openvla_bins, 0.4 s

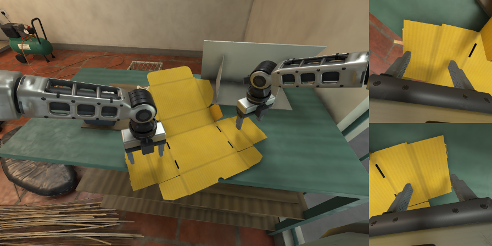R 244 -4 613, 11 62 78, 92 -36 16, 80. L -120 104 516, -11 69 72, 92 -20 33, 80. Base. Head -12 49. Camera 1328, 0 -66 -75

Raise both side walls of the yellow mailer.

151 136 150 116 106 147 186 106 150 139 141 150 108 186 128 128 128 128 128
